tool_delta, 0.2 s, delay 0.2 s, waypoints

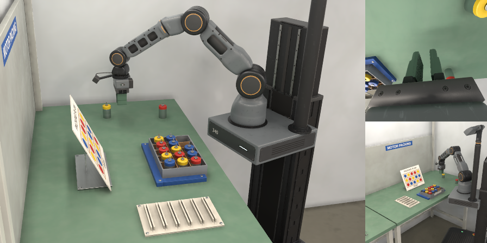R -233 652 1712, 1 100 0, -25 0 97, 17. Base. Camera 770, 1 40 92, 100 -3 0

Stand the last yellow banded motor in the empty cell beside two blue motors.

R547587503499501499500 B500500499
